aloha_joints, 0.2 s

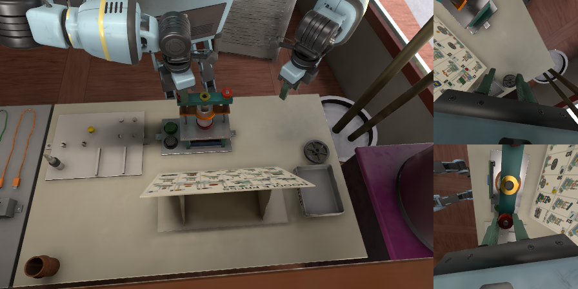R joints 142 32 -104 113 -68 82 163, 422 -116 249, 0 0 -100, 100 6 0, 29. L joints 124 38 -86 97 99 -99 -96, 509 184 253, 0 0 -100, -40 92 0, 44. Torso joints 430. Base. Camera 883 -199 866, -40 18 -90, 33 94 4
[2.166, 0.660, -1.495, 1.695, 1.732, -1.735, -1.676, 0.40, 2.477, 0.565, -1.823, 1.975, -1.188, 1.439, 2.845, 0.26, 0.430, 0.000, 0.000, 0.000]

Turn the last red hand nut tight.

[2.165, 0.661, -1.495, 1.697, 1.732, -1.734, -1.676, 0.40, 2.485, 0.561, -1.832, 1.977, -1.182, 1.431, 2.856, 0.00, 0.430, 0.000, 0.000, 0.000]
